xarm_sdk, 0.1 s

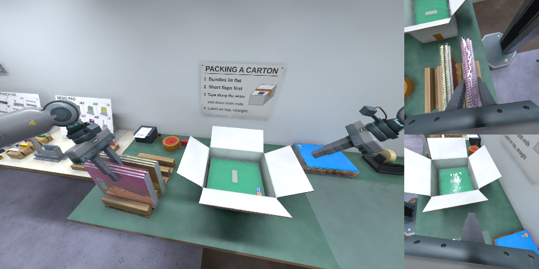R 615 -370 242, 20 54 -82, 94 -34 0, 0. L 428 376 206, -3 -34 -94, -100 7 1, 34. Base. Camera 142 15 639, 79 13 -60, 16 -99 0
right.set_servo_cartesian([615.2, -370.1, 241.8, -179.9, -34.8, 69.7])
right.set_gripper_position(0)
left.set_servo_cartesian([428.2, 375.7, 206.2, 179.4, -19.8, -93.5])
left.set_gripper_position(225)
base.move(0.0, 0.0, 0.0)

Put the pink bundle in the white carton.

right.set_servo_cartesian([614.3, -370.8, 242.1, -179.9, -35.0, 69.8])
left.set_servo_cartesian([428.4, 375.8, 279.9, 179.8, -19.9, -93.5])
left.set_gripper_position(158)
base.move(-0.1, 0.0, 0.0)
